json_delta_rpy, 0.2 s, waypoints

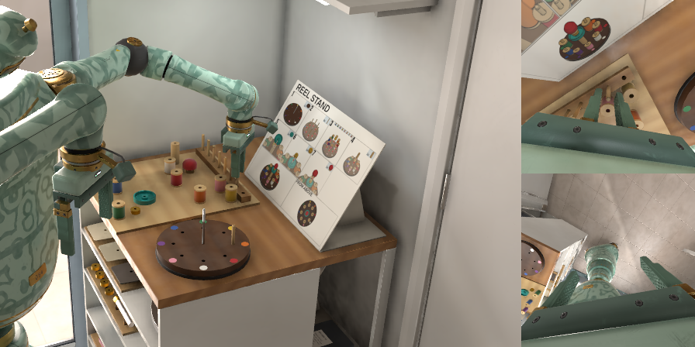R 376 -167 366, 0 0 -100, 0 -100 0, 110. L 342 637 74, 1 0 -100, 0 -100 0, 24. Base. Camera 980 -1145 1086, -27 84 -47, 94 33 5

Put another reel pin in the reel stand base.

{"right": {"position": {"x": -0.1, "y": -0.4, "z": 0.0}}, "left": {"position": {"x": 0.5, "y": -0.8, "z": -6.5}, "rotation": {"roll": 0.0, "pitch": -0.1, "yaw": 0.0}}}
